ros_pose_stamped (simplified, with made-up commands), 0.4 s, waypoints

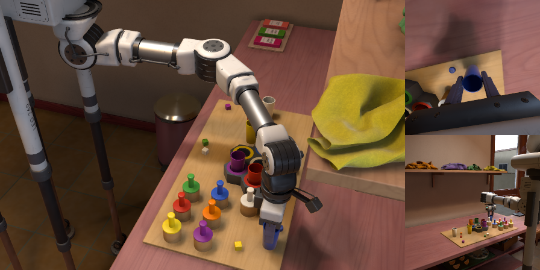R 831 -248 65, 0 0 -100, 0 -100 0, 40. Base. Camera 895 -938 888, -25 74 -62, 95 32 0
pose: {position: {x: 0.8312, y: -0.2478, z: 0.0651}, orientation: {x: -1.000, y: -0.001, z: -0.001, w: 0.001}}
gripper: {position: 0.0399}
base: {forward: 0.0000, left: 0.0000, turn_left: 0.000}

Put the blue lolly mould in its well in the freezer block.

pose: {position: {x: 0.8286, y: -0.2377, z: 0.0983}, orientation: {x: -1.000, y: -0.001, z: -0.002, w: 0.000}}
gripper: {position: 0.0369}
base: {forward: -0.0001, left: 0.0000, turn_left: 0.000}
